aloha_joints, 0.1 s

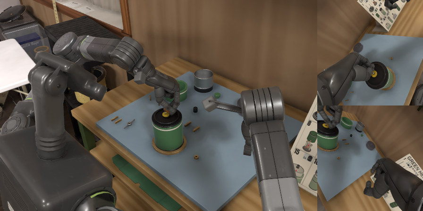R joints 135 70 -84 111 -76 84 -162, 450 -280 185, -1 0 -100, 88 47 -1, 16, tips 17 25 106, 17 69 108, 6 44 74, -10 40 66, -21 39 59. L joints 125 30 -77 113 90 -82 58, 439 3 152, -5 -2 -100, -86 52 3, 0, tips 31 -61 113, 22 -56 124, 5 -43 119, -10 -43 56, -22 -42 51. Torso joints 149. Base. Camera -84 -587 745, 52 62 -59, 74 -67 -6
[2.185, 0.516, -1.348, 1.971, 1.569, -1.425, 1.005, 0.00, 0.031, -0.061, 0.113, 0.022, -0.056, 0.124, 0.005, -0.043, 0.119, -0.010, -0.043, 0.056, -0.022, -0.042, 0.051, 2.361, 1.225, -1.464, 1.942, -1.318, 1.473, -2.830, 0.17, 0.017, 0.025, 0.106, 0.017, 0.069, 0.108, 0.006, 0.044, 0.074, -0.010, 0.040, 0.066, -0.021, 0.039, 0.059, 0.149, 0.000, 0.000, 0.000]

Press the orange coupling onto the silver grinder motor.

[2.186, 0.515, -1.348, 1.975, 1.571, -1.426, 1.009, 0.00, 0.020, -0.070, 0.108, 0.020, -0.038, 0.117, 0.005, -0.041, 0.117, -0.010, -0.043, 0.056, -0.022, -0.042, 0.051, 2.362, 1.227, -1.463, 1.945, -1.317, 1.474, -2.829, 0.17, 0.017, 0.025, 0.106, 0.017, 0.069, 0.107, 0.006, 0.044, 0.074, -0.010, 0.040, 0.066, -0.021, 0.039, 0.059, 0.149, 0.000, 0.000, 0.000]
